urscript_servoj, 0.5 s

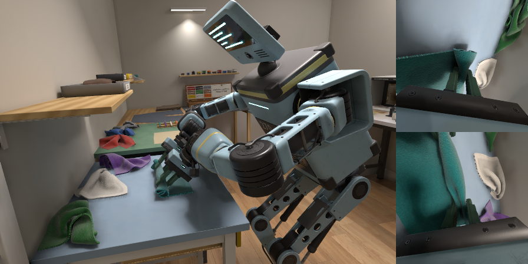R joints 101 35 -85 117 -156 72 -7, 571 -75 789, 72 21 -66, 68 0 73, 22. L joints 108 31 -93 116 26 -78 0, 570 70 789, 73 -11 -68, 68 0 73, 18. Torso joints 310. Base. Camera 570 818 1162, -18 -95 -25, -98 19 -5
servoj([1.7562, 0.6152, -1.4898, 2.0494, -2.7162, 1.2541, -0.1207]) # right
rq_move(204) # right
servoj([1.8791, 0.5339, -1.6239, 2.0222, 0.4526, -1.3682, 0.0052]) # left
rq_move(213) # left
set_torso([0.310])
set_base([0.000, 0.000, 0.0000])

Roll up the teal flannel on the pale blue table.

servoj([1.7835, 0.6112, -1.4686, 2.0346, -2.6157, 1.2638, -0.1520]) # right
rq_move(174) # right
servoj([1.9014, 0.5289, -1.5962, 2.0031, 0.5521, -1.3691, -0.0326]) # left
rq_move(174) # left
